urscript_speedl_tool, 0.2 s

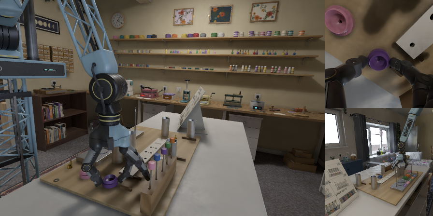R -144 330 483, 0 100 0, 95 0 31, 43, tips 0 -35 176, 30 113 166, 0 31 177, -30 113 166. Base. Camera 369, 1 21 98, 100 -5 0

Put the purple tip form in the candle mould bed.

speedl(in_tool([0.005, 0.001, -0.146, 0.02, 0.00, 0.04]), a=5)
rq_move(208)
set_thumb([0.000, 0.000, 0.000])
set_index([0.000, -0.025, 0.013])
set_middle([0.000, 0.000, 0.000])
set_ring([0.000, -0.024, 0.012])
set_base([0.000, 0.000, 0.00])
